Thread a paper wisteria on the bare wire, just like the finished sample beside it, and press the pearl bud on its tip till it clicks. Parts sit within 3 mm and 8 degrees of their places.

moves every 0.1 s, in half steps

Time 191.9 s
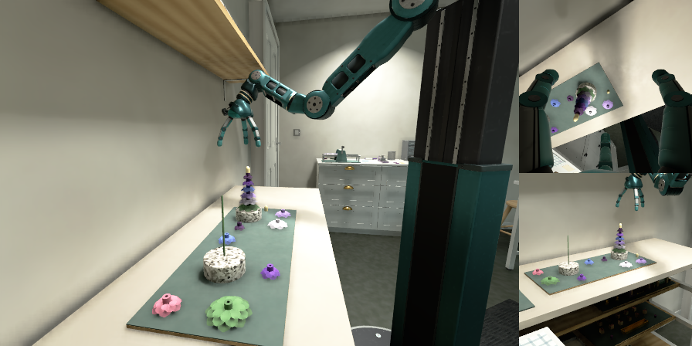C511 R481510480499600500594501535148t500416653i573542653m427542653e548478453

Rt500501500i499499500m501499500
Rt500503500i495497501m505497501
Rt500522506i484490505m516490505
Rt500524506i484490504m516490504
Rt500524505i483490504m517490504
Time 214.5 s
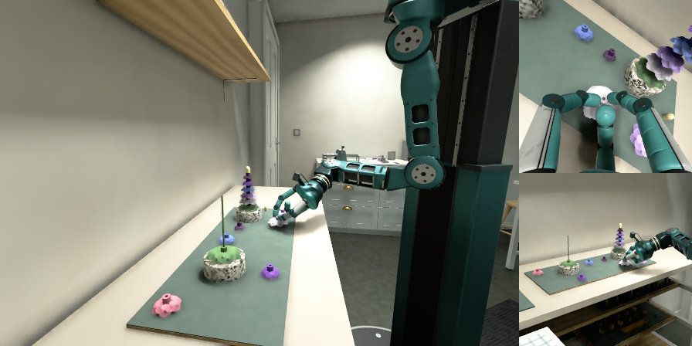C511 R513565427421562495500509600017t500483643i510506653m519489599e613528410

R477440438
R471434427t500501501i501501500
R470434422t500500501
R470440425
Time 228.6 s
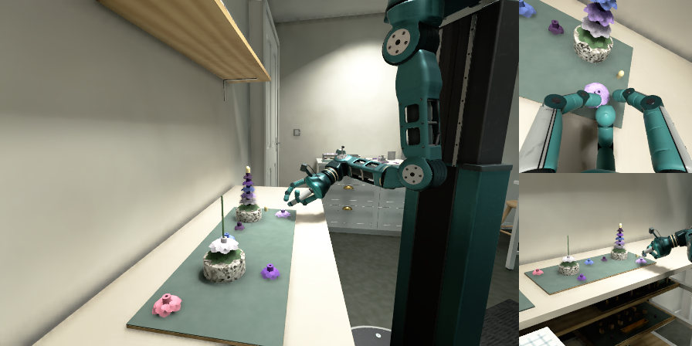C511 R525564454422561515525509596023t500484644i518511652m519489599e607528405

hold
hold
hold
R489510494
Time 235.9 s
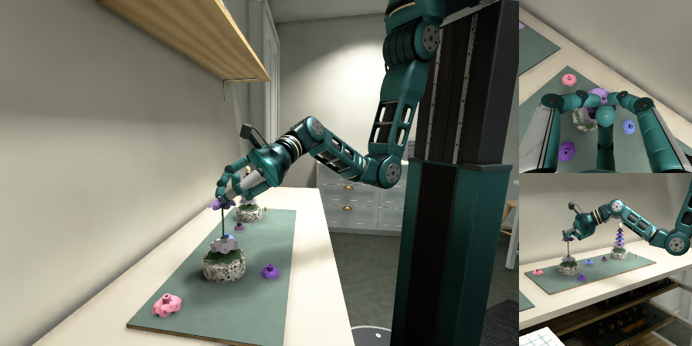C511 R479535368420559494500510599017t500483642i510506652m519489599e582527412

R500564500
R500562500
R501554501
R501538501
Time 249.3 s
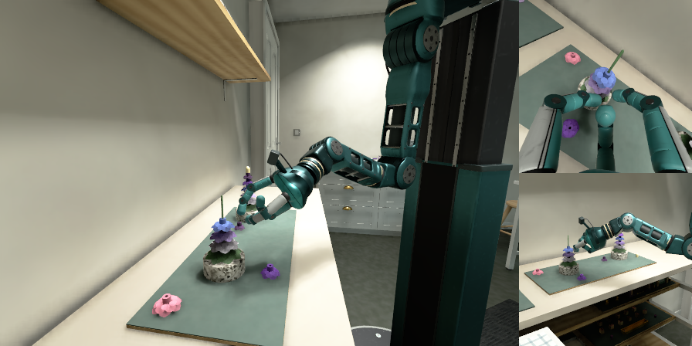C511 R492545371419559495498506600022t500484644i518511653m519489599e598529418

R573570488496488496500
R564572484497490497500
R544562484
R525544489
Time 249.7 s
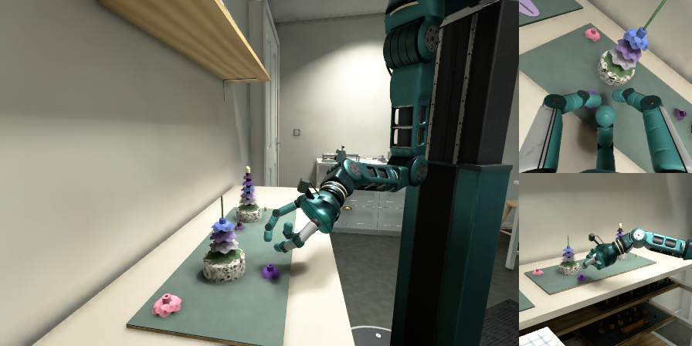C511 R507561368421560488491508599022t500484644i518511653m519489599e609529424

R510522493
R503508497
hold
hold
hold
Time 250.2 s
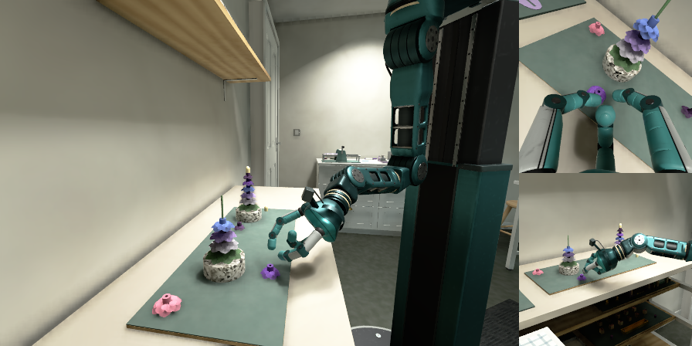C511 R509564367421561487491508599022t500484644i518511653m519489599e609529425

R490508490
R483518480
R482524482
R487522490
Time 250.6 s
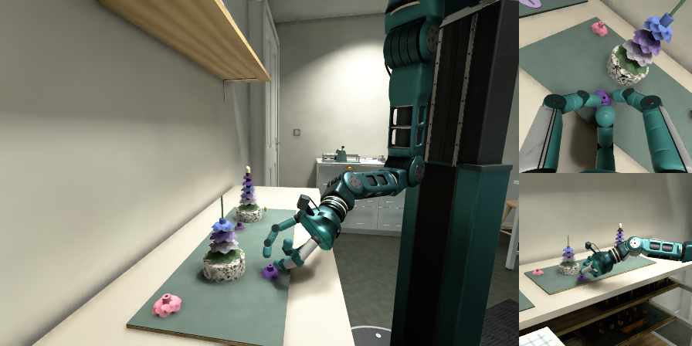C511 R506568364421561487491508599022t500484644i518511653m519489599e606529423

R494516497
R497510500
R499506501
R499504501
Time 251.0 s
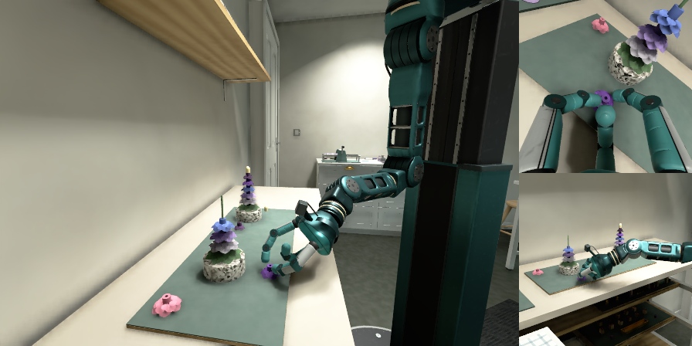C511 R505570364421561487491508599022t500484644i518511653m519489599e605529422

R499502501
hold
hold
hold
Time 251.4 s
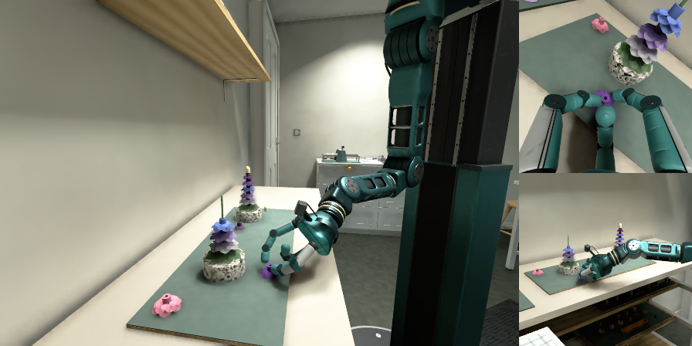C511 R505570364421561487491508599022t500484644i518511653m519489599e605529422

Ri497498501
hold
hold
Ri496498500
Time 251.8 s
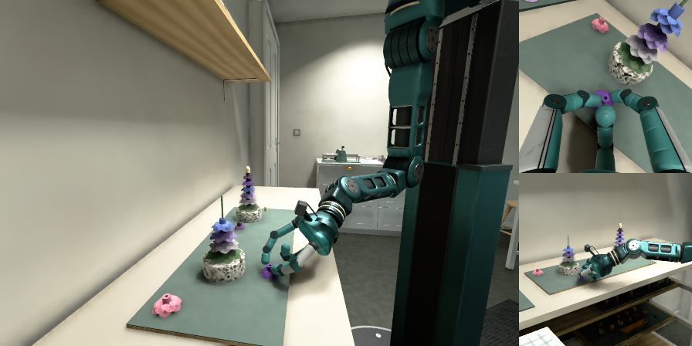C511 R505570364421561487491508599020t500484644i515509654m519489599e605529422

Ri496497499
Ri495497499
Ri497498499
Ri496498499
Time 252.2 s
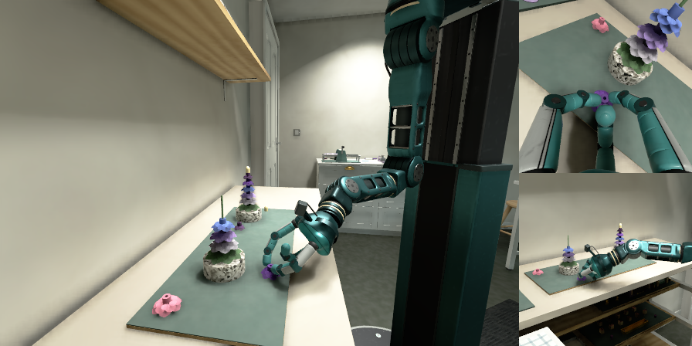C511 R505570364421561487491508599018t500484644i512507653m519489599e605529422

Rt500500499i495497498
Ri494497497
Rt500499499i494497497
Rt500500499
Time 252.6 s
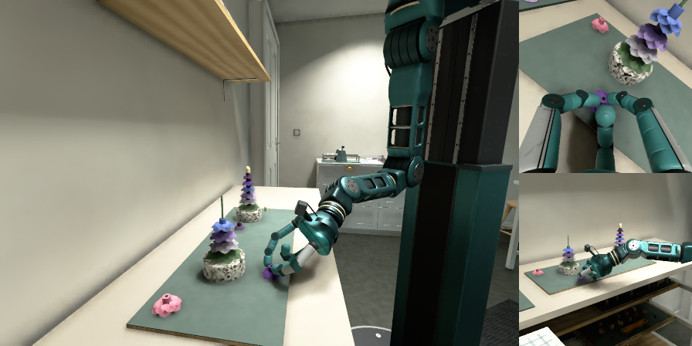C511 R505570364421561487491508599017t500482643i510505652m519489599e605529422

Rt500502498
hold
R500498500
R500496500
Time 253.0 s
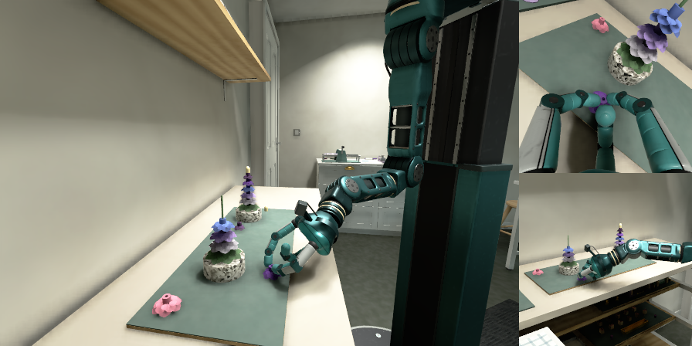C511 R505570364421561487491508599016t500483642i509505652m519489599e605529422

R500490500
R497476503
R493460504
R484438510499502499500
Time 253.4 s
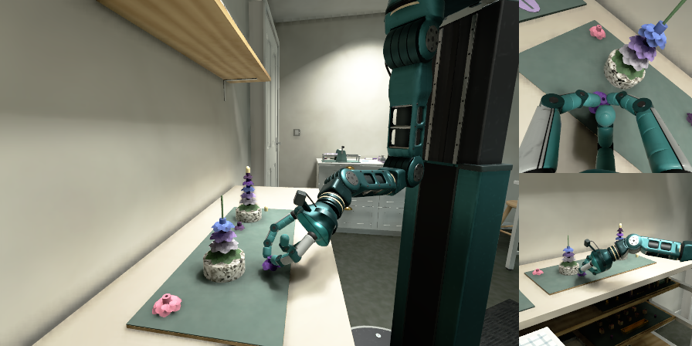C511 R504564364422561487491509599016t500483642i509505652m519489599e605529422

R479422516500504497500
R472412520501506499500
R470410521500508500500
R468410521500508500500
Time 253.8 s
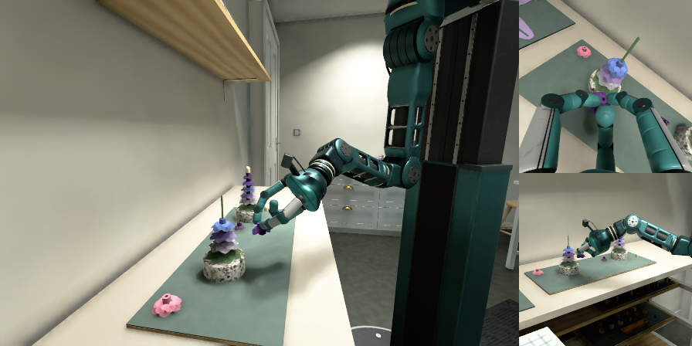C511 R498545369422561491495509599016t500483642i509505652m519489599e601529420

R466412520500508500500
R463416520500508500500
R463426517
R468446513
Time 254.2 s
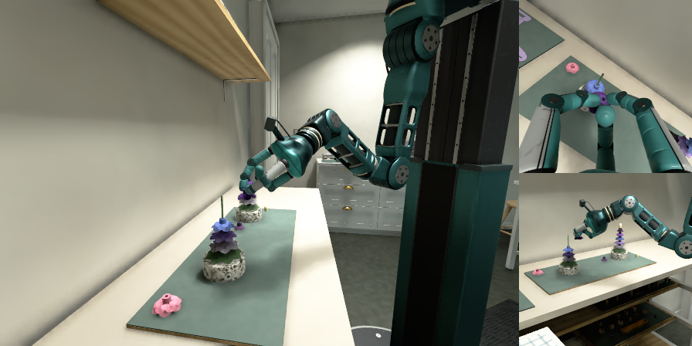C511 R491529372421561494499509600016t500483642i509505652m519489599e590529415

R475464509
R486482503
hold
R500500500501502501500
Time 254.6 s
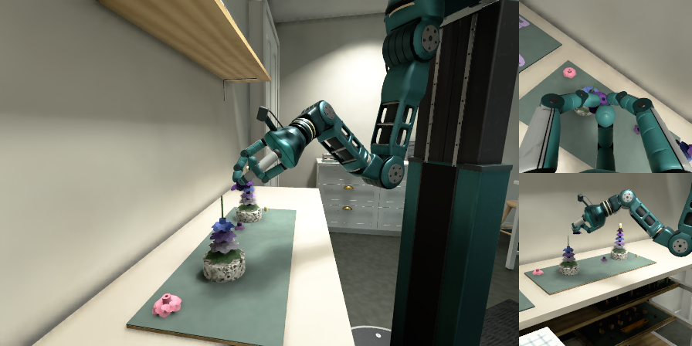C511 R488525373421561494499509600016t500483642i509505652m519489599e585528414

hold
R500500500500500500500
hold
hold
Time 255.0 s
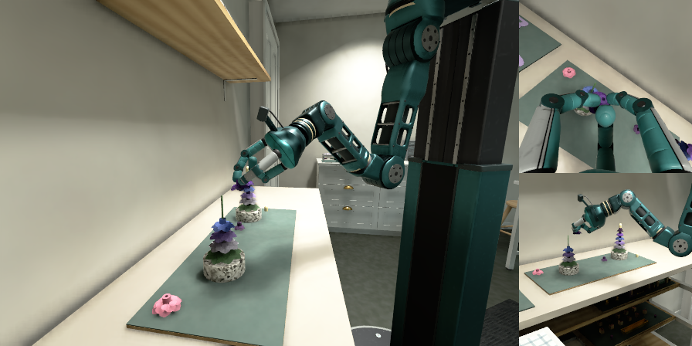C511 R488525373421561494500509600016t500483642i509505652m519489599e585528414

hold
R484500490
R466500480501500501500
R460502478503500503500
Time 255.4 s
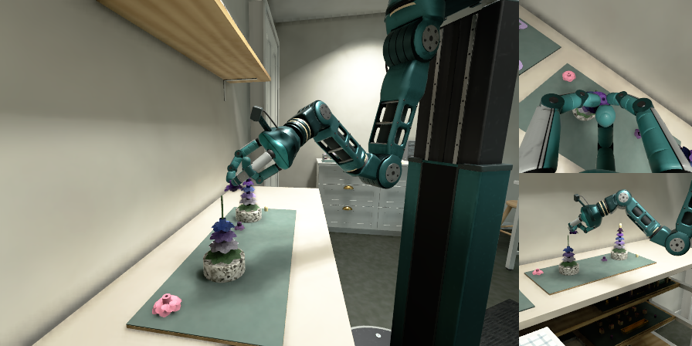C511 R484525371421561495500508600016t500483642i509505652m519489599e582527412

R463504480503500503500
R476506487
R489506494501500501500
R497510500
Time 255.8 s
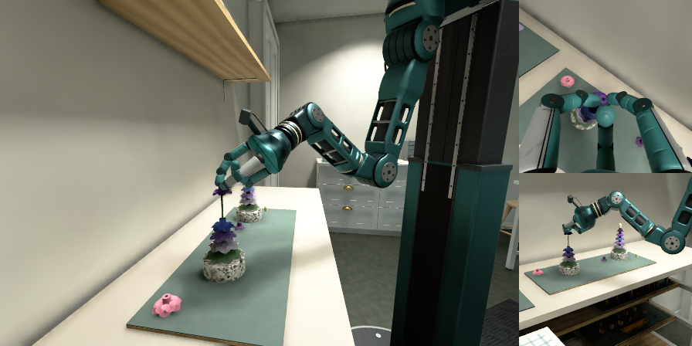C511 R479527368420560496500507600016t500483642i509505652m519489599e578526410

R500512500
R500510500
hold
R500502500
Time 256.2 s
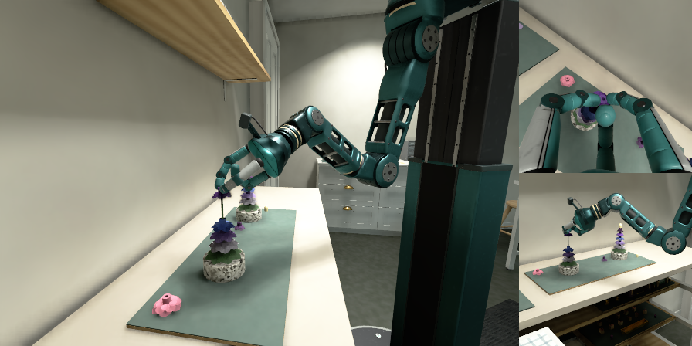C511 R479528368420560496500506600016t500483642i509505652m519489599e579526411

hold
R500504500
R500524500
R500546500
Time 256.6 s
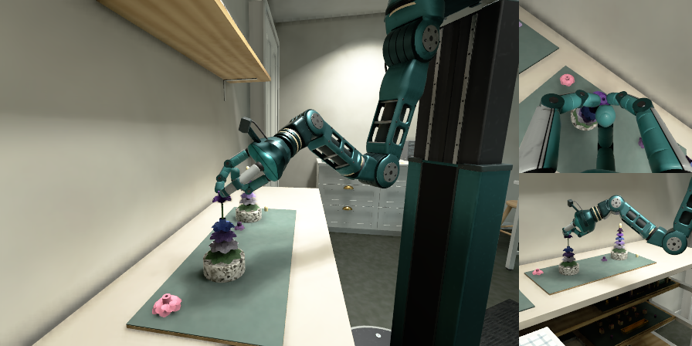C511 R479532368420560496500506600016t500483642i509505652m519489599e580527411

R501554501
R500546500
R501528499
hold
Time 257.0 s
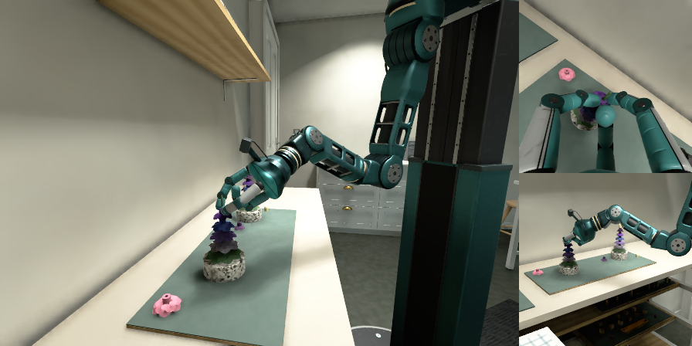C511 R479540368420560496500506600016t500483642i509505652m519489599e583527412

hold
hold
Rt500503501i503502500
Rt500505501
Ri503502500
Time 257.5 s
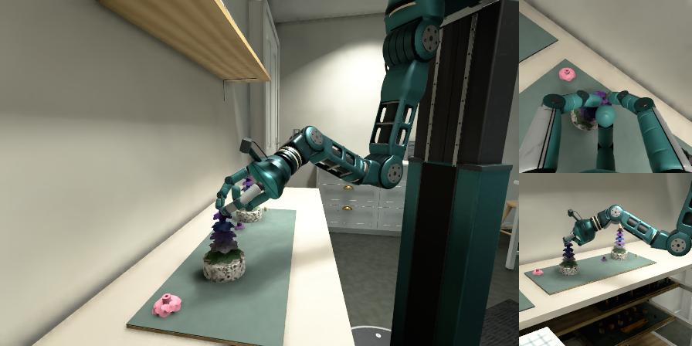C511 R479540368420560496500507600017t500484643i512507652m519489599e583527412

Rt500505499i503502500
Rt500503498i503502499
Rt500499499
Rt500495500i503502499
